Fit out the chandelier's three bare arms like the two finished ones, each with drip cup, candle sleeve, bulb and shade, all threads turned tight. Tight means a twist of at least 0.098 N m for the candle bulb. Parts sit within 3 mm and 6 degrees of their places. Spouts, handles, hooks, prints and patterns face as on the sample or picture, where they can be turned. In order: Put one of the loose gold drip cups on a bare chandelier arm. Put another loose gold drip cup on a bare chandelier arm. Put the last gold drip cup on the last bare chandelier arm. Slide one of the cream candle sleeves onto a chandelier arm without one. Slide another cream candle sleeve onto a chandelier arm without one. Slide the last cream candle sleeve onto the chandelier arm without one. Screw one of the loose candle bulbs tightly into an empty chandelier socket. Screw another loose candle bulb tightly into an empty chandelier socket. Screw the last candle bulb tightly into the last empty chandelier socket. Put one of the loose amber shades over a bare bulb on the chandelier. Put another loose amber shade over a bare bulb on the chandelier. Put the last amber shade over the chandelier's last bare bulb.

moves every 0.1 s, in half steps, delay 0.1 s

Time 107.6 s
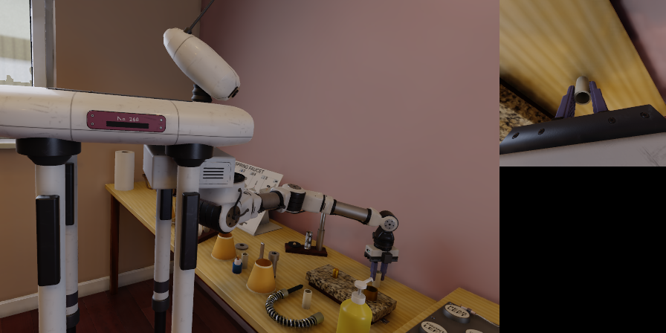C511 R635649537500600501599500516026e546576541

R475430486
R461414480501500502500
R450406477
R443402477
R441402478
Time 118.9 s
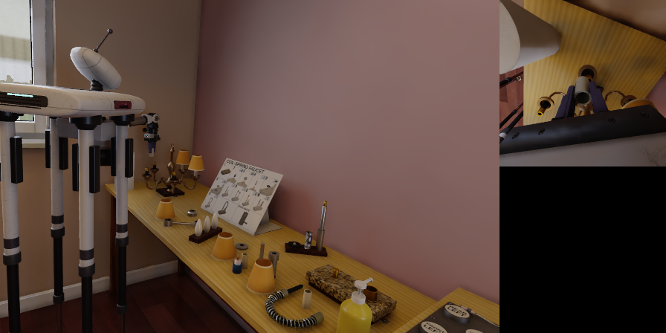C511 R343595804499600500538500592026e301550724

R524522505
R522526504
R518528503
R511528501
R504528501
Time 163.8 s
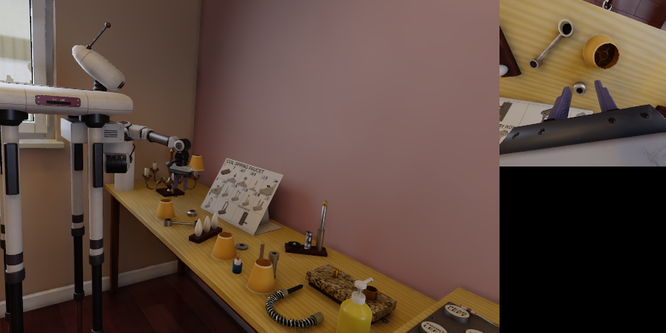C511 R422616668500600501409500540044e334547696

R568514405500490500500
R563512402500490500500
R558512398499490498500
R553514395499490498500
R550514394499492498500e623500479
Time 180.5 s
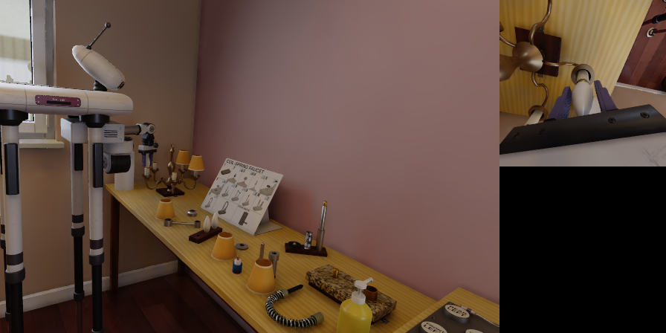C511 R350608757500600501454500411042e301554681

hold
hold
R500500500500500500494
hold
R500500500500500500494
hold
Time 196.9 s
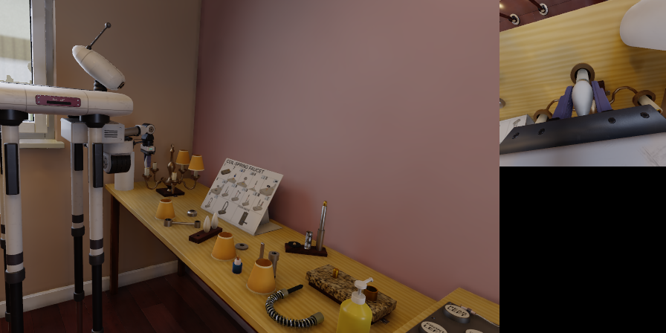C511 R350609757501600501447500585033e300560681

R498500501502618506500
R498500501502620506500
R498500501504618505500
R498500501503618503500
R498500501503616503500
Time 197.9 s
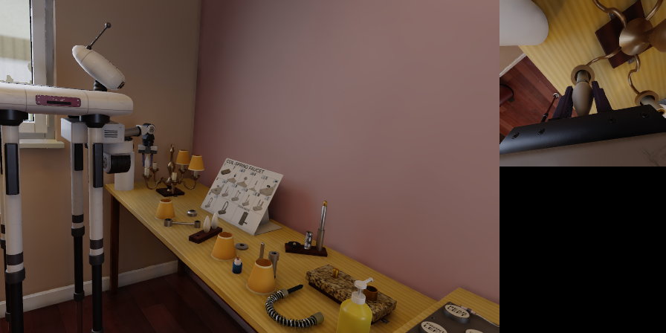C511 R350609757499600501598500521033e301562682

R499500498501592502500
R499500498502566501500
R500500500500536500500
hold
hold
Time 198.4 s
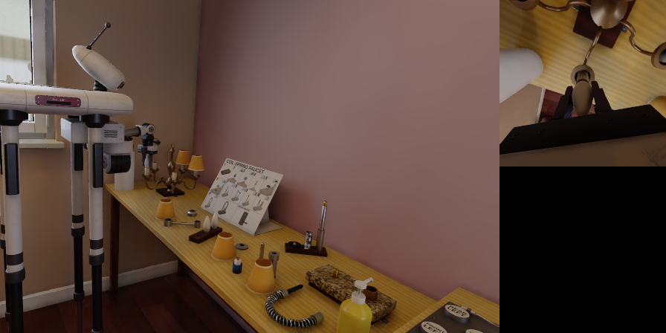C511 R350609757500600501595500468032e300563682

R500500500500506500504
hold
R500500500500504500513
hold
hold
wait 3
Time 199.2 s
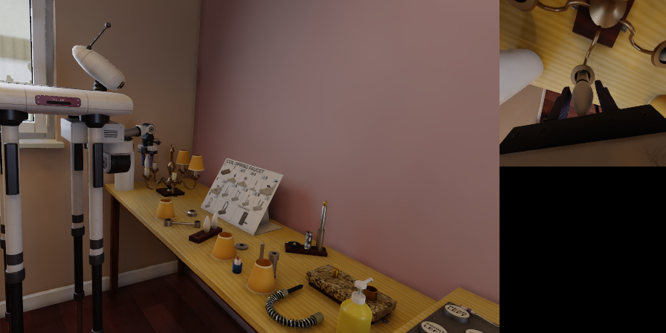C511 R350609757500600501594500466045e300563682

hold
hold
R500488500
R500472500
R500442500
R501422498
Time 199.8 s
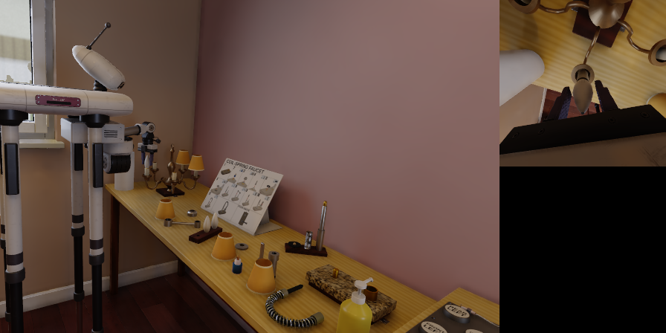C511 R350605757500600501594500466045e301562682

R506410492500496500500e513436496
R512416484498492501500e512434490
R523436470501482502500e508446491
R534460459500474500500
R543484446500466500500
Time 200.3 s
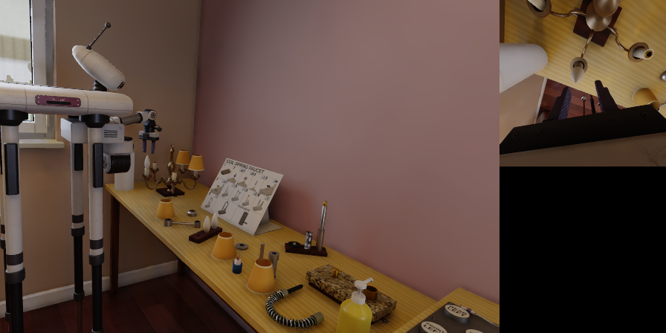C511 R353586753499600501597501474045e303549681

R547496440498462501500
R550506437498460501500
R549510438498458499500
R549516438499458498500
R549518438500458500500
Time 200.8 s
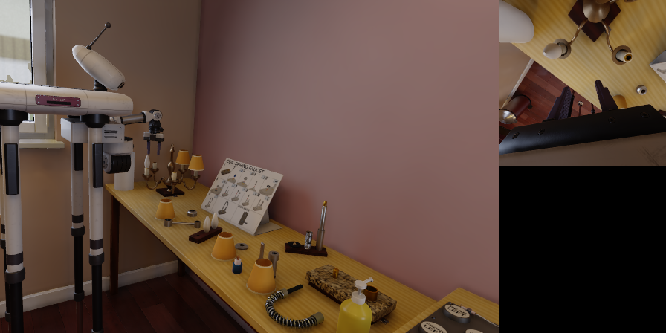C511 R365586739499600501600501507045e301545677

R549518438500460500500
R549520440498460501500
R549520440498460499500e503500503
R549520440499458498500e506500505
R547520440499458498500
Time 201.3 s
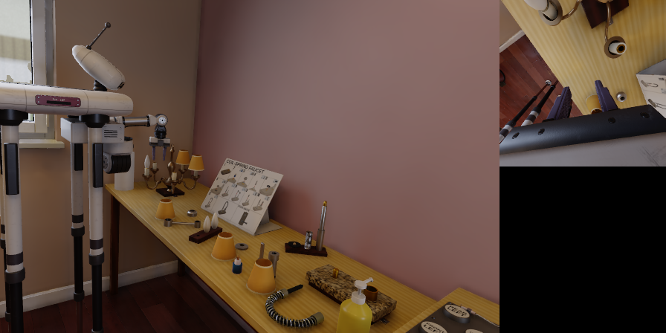C511 R377590723499600500591501541045e301543677

R549520438500458500500
R549520438498460501500
R549520440498460501500
R547520440499458498500e521498515
R549520440499458498500e520520525
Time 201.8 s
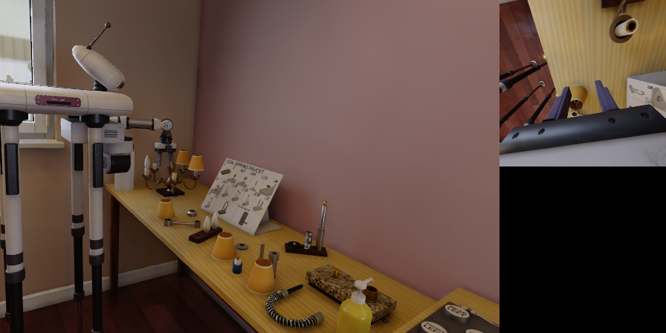C511 R389595708499600500571501570045e304540678

R549518440499460498500e524526531
R549518440500460500500e531508526
R547518438500458500500
R549520438500458500500e538498524
R549520440499458498500e544514531
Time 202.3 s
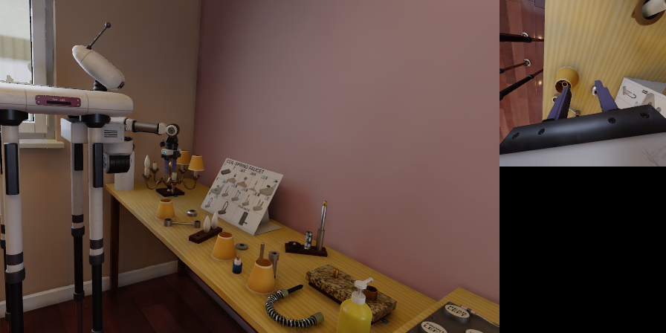C511 R402600693499600500542501591045e311541684

R550520442499460498500e546506528
R547520440499460498500e551500525
R547518440500460500500e557512531
R549520440500458500500e561510530
R550520442499458498500
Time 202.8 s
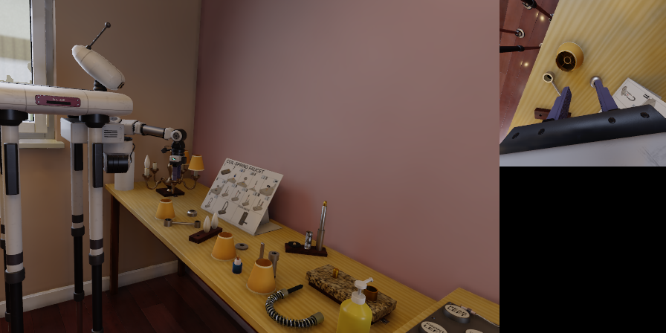C511 R414605678500600500508501600045e323543691

R549518440499458498500e566490518
R549516438499458498500e572512525
R549518440500460500500e578512523
R549520440500460500500e579498514
R549518440500458500500e581498512
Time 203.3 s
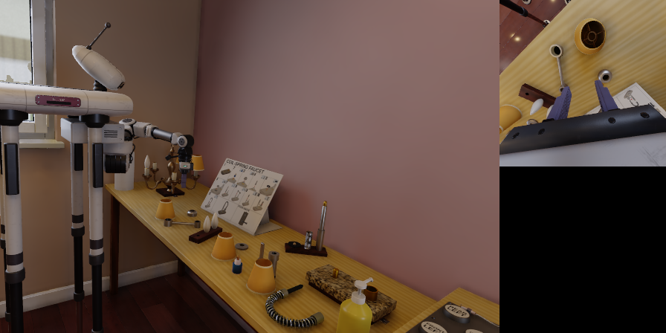C511 R427610663500600499473501596045e341544697

R549518440499458498500e583516513
R550520442499458498500e584516509
R550520442499460498500e585500498
R549518440500460500500e585490492
R549516440499460498500
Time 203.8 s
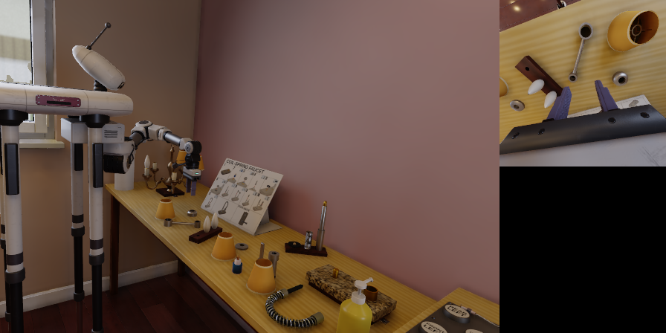C511 R439614648501600499441501581045e362544699

R549518440499458498500
R549518440499458498500e587512485
R549518440500458500500e590532486
R549520440500460500500e586528481
R550520442500460500500e581510472
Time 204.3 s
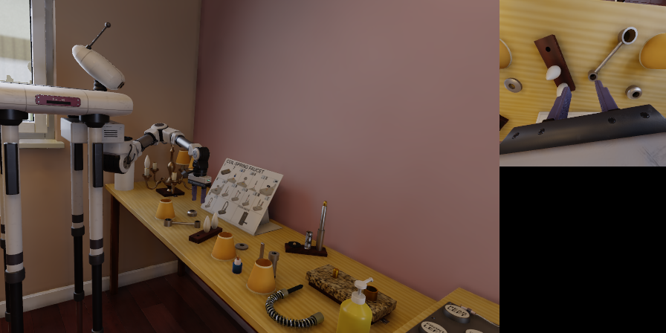C511 R451619632501600500417501555045e384545695

R549518440499460498500e577500465
R544518445499462498500e569502465
R537518456499466498500
R526514469500474500500
R515512481500484500500
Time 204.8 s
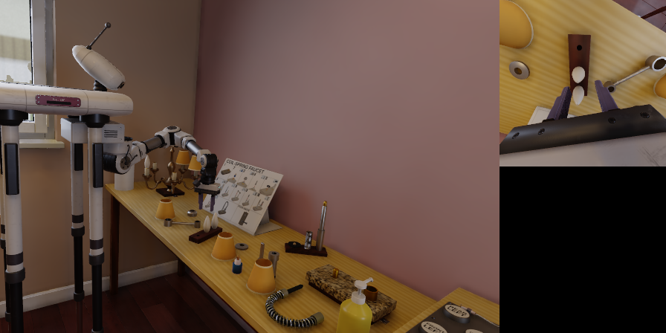C511 R462624619501600500403501526045e403547687

R506506492
hold
hold
R501510502
R501524504
R501544504499498498500
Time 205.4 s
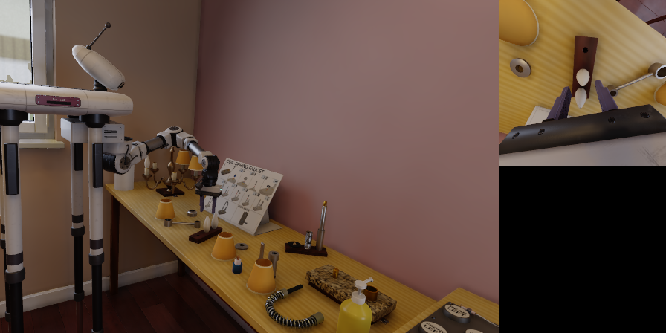C511 R463626618501600500402501522045e406548685

R501558504
R501564502
R502566499
R502560499
R500552500
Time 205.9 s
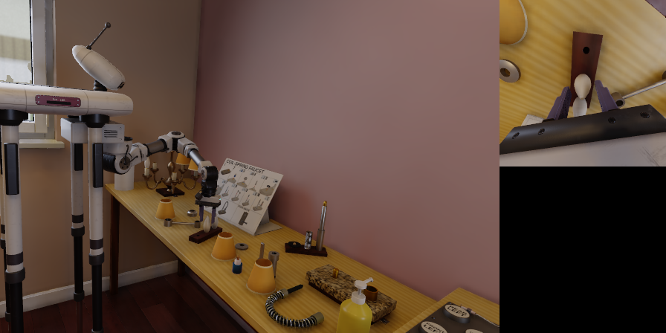C511 R464639618502600500402502521045e408554686

R500534500
R500520500
R500508500
hold
hold
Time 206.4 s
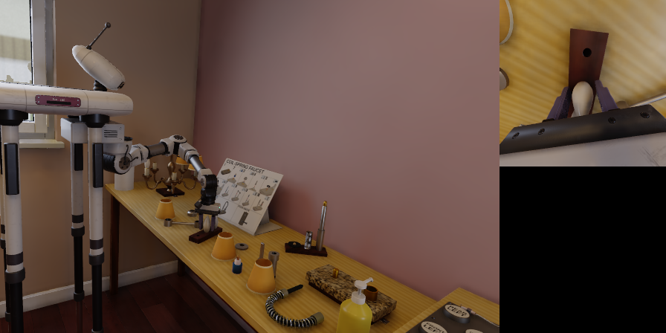C511 R464648618502600500402502521045e410559686

R500500500500500500496
hold
hold
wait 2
R500500500500500500496
hold
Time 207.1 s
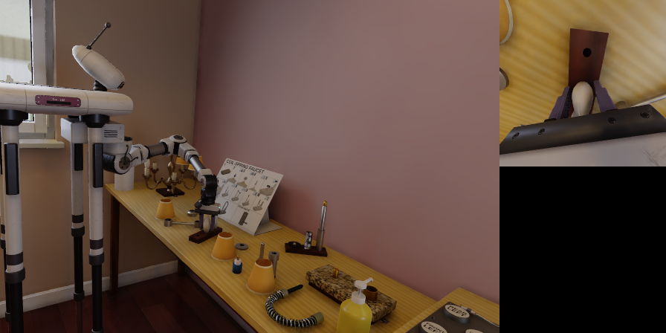C511 R464648618502600500402502521037e410559686

R500500500500500500496
hold
R500500500500500500496
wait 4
R500488500
R500472500
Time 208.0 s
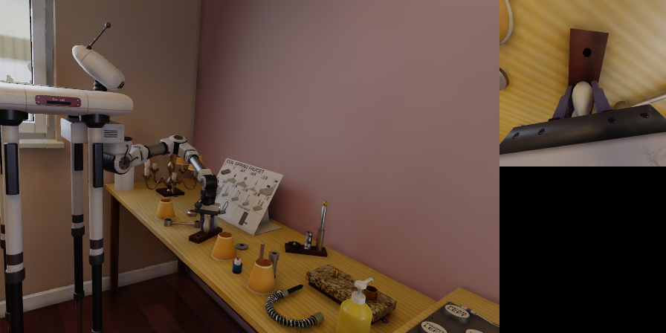C511 R464648618502600500402502521032e410559686

R500444500
R498424501
R499404502
R495398504
R489406518501494502500
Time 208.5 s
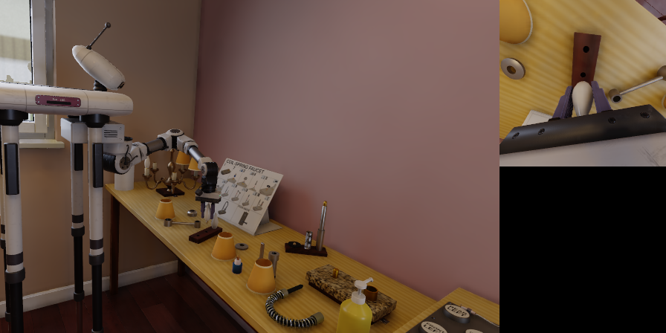C511 R464630619502600500402502521032e407551686

R480422537501486502500
R468446561500478500500e427476530
R457464579500472500500e413506544
R450478594498466501500e402526550
R448482599501464502500e396518543
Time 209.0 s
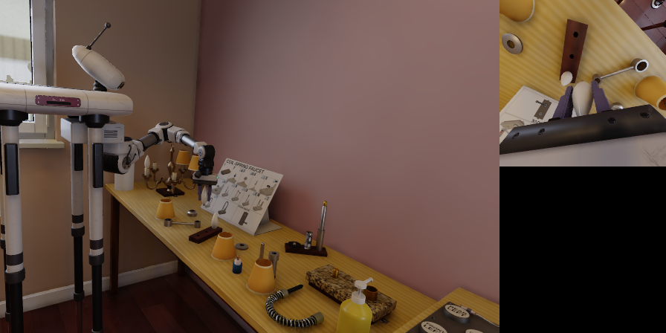C511 R456614632502600500400502505032e392543691

R446484601501464502500
R446482601501464502500
R448482601500464500500
R448484601502464499500
R448484599502464499500
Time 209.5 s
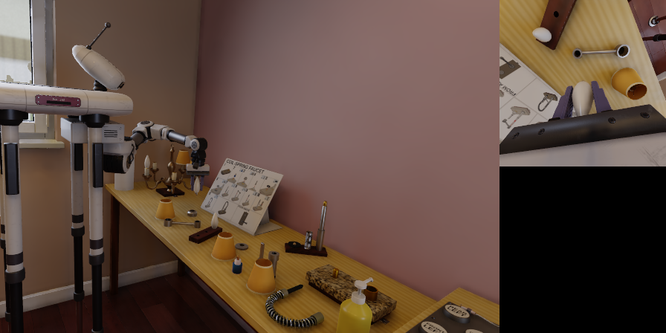C511 R443610657502600500404502473032e365544699

R448482599500464500500e407498494
R448482601500464500500e414504492
R448482601501464502500
R448482601501464502500
R448482601500464500500
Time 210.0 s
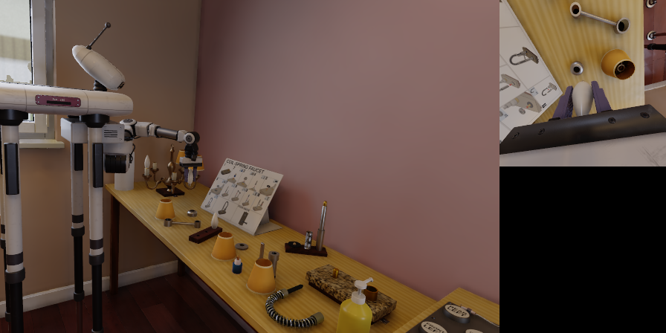C511 R430606682501600501417501445032e342544697

R448482601500464500500
R448482601502464499500
R450482600502464501500
R448482601500462500500e465502487
R448482601500462500500e472504489
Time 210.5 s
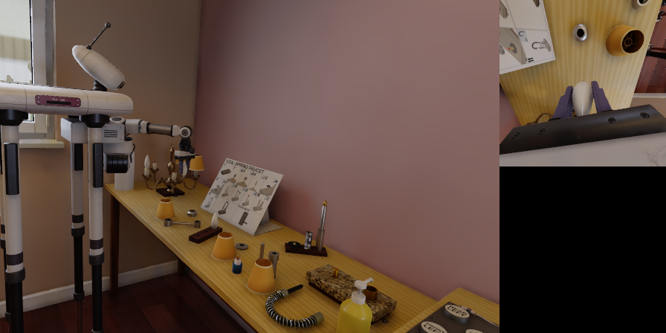C511 R417601708501600501438502421032e327543693

R448484601500464500500
R448482601502464501500
R450482600502464499500
R454484593502468499500
R459488581500472500500
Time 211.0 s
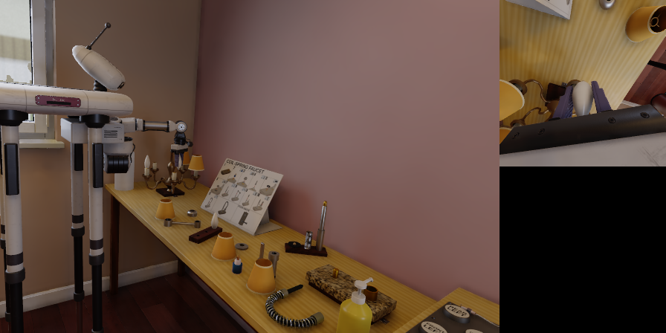C511 R403597733501600501466501406032e323543690

R469492559501480502500
R480494537502486501500
R490496517
R498498507500498500500
hold
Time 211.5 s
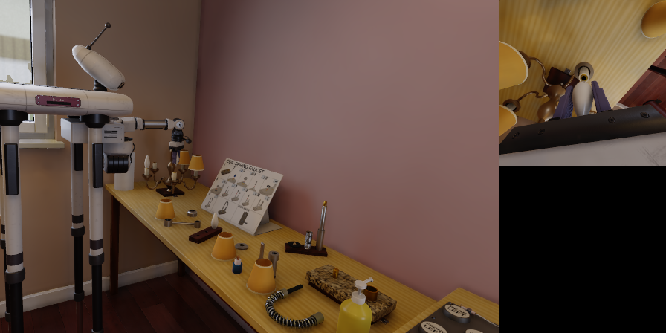C511 R397595744500600502479502402032e323542691

hold
hold
R498504499
R493512498
R491522498502500499500
R492528500
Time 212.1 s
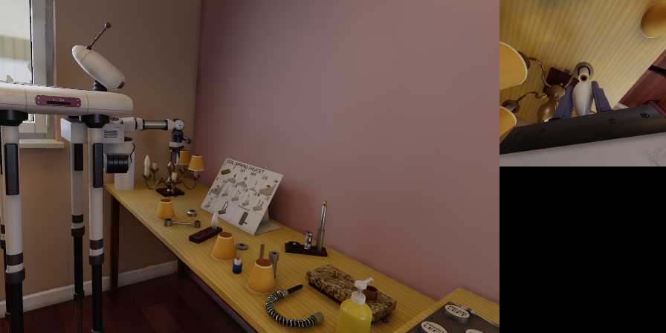C511 R397597744500600501479501402032e323543691

R496530499
R498528501
R500526500
R500522500
R500520500
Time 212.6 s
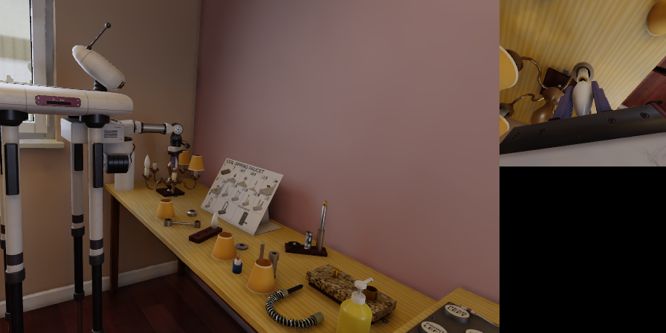C511 R396603744500600502479502402032e321546691

R500516500
R500514500
R500510500
hold
hold
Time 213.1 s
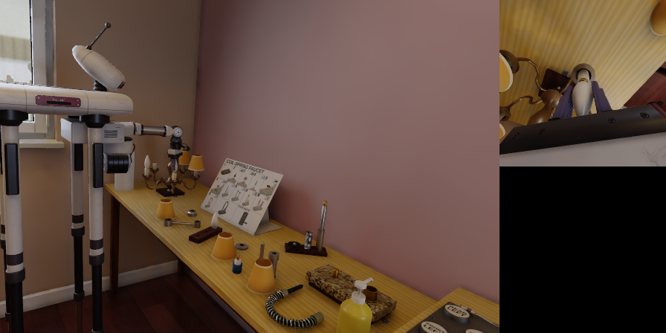C511 R396607744500600502479502402033e321547691

R499504498500526500500
R499504498501554502500
R499504498501586502500
R499504498501604504500
R500504500501614504500e498526507
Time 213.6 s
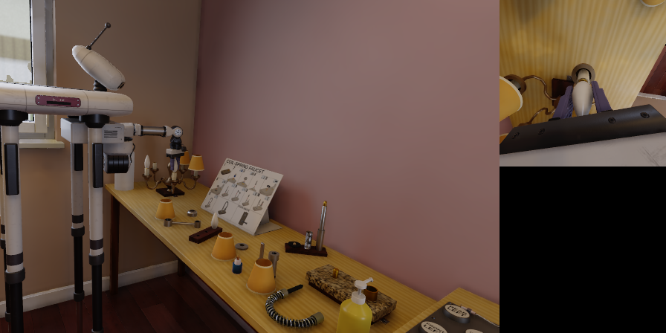C511 R396607744500600502441502419032e321549692

R500504500499616504500
R500504500499618504500
R500504500499618504500
R500504500501618504500
R500504500501618504500
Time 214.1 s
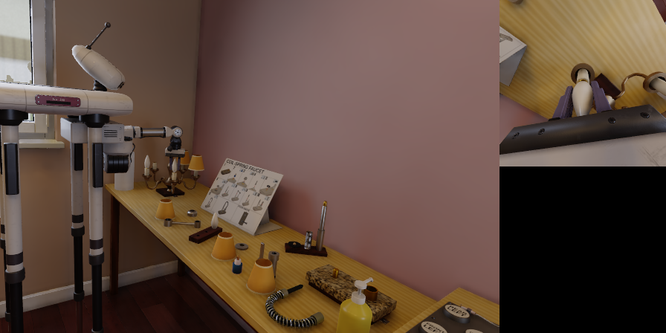C511 R396607744501600502400500505032e320554693

R500504500501618504500
R500504500502618506500
R500504500502616506500
R500504500502616506500
R500504500502618506500
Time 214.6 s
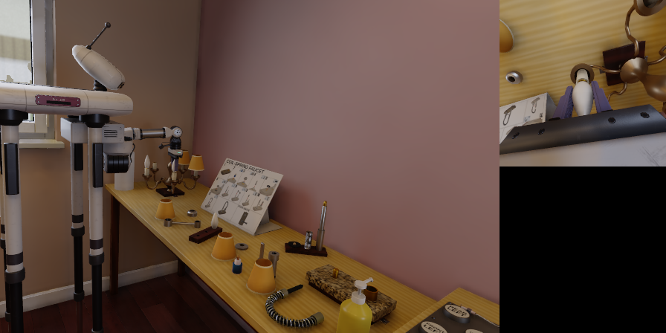C511 R396607744501600502450499587032e320557693

R500504500502618506500
R500504500502618506500
R502502499503618503500
R502502499503618503500
R502502499503618503500
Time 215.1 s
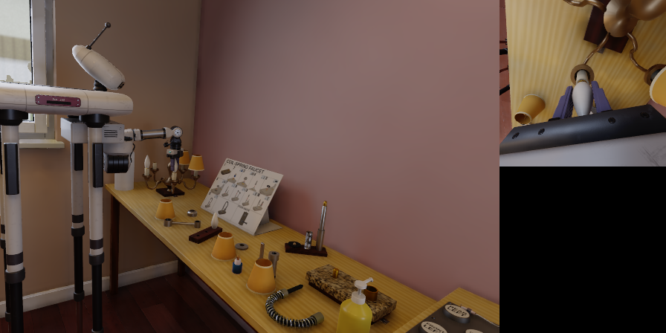C511 R396608744500600501546499589032e320559694

R502502499503618503500
R501502498501618504500
R499502498501618504500
R499502498501618504500
R499502498501616504500
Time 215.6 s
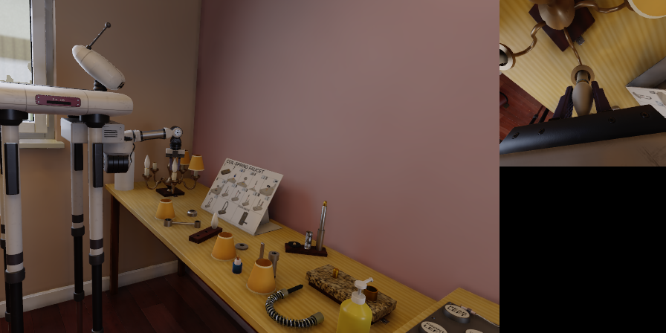C511 R396608744501600502600499509032e320561694

R499502498502614506500
R499502498502600506500
R499502498502580506500
R499502498499546504500
hold
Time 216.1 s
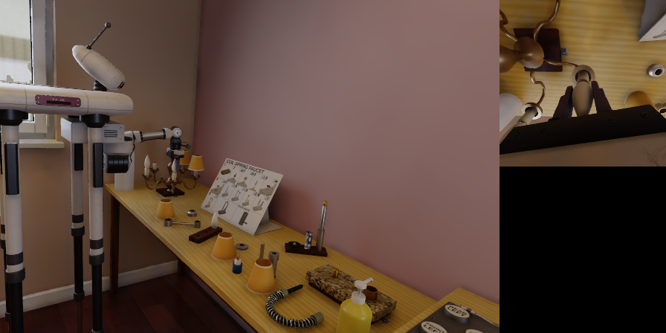C511 R396608744501600502574501433032e320563694

R498502499501504502500
hold
hold
R499502498501500502510
hold
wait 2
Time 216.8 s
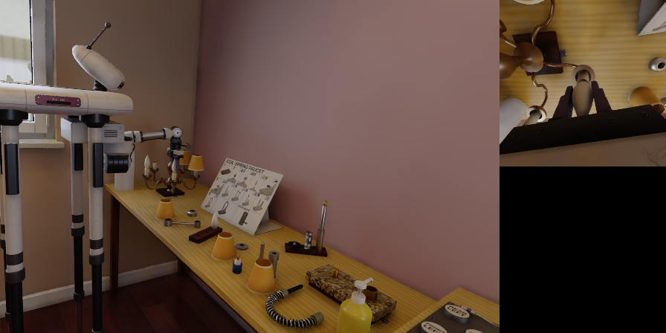C511 R396608744501600502572501430032e320563694

hold
hold
R501500502500486500500
R501500502500460500500
R500500500499430498500
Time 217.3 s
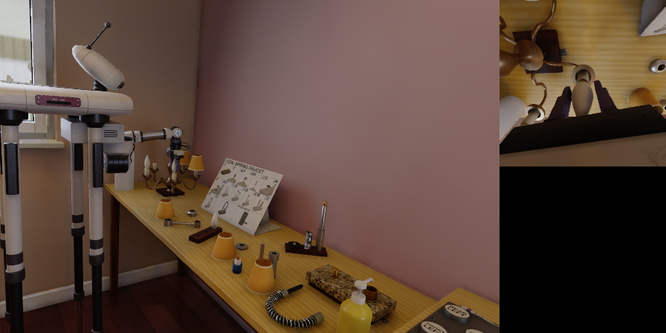C511 R396608744500600502576501435042e320563694

R500500500499404498500e500502500
R500500500499390496500
R500500500499384496500
R500500500499384498500
R500500500499384498500
